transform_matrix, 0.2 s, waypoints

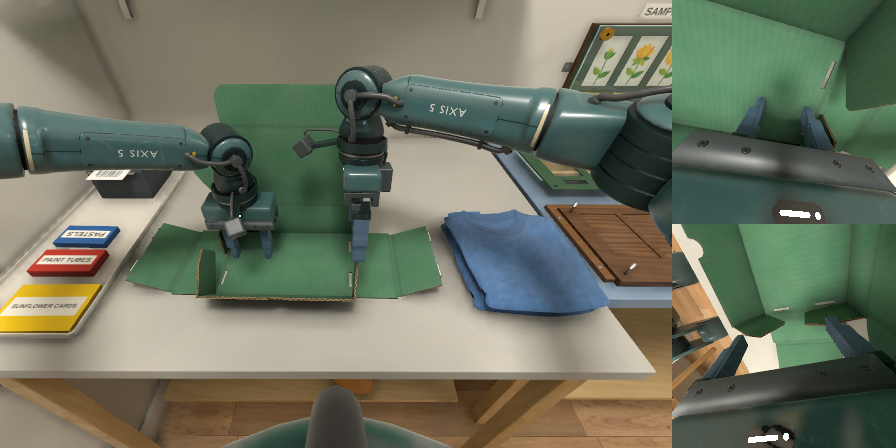R 471 -33 94, -21 2 -98, 98 0 -21, 110. L 504 157 15, 0 0 -100, 2 100 0, 49. Base. Head 0 42. Camera 109 0 435, 75 0 -67, 0 -100 0
right matrix: 0.005 0.979 -0.206 0.471 1.000 -0.002 0.018 -0.033 0.017 -0.206 -0.978 0.094; gripper: 0.110
left matrix: -1.000 0.019 0.003 0.504 0.019 1.000 0.000 0.157 -0.003 0.000 -1.000 0.015; gripper: 0.049
base: 0.000 0.000 0.000
head: 0.001 0.734

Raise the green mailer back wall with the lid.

right matrix: 0.003 0.990 -0.143 0.466 1.000 -0.001 0.012 -0.033 0.011 -0.143 -0.990 0.083
left matrix: -1.000 0.013 -0.003 0.504 0.013 1.000 -0.013 0.158 0.003 -0.013 -1.000 -0.004; gripper: 0.050
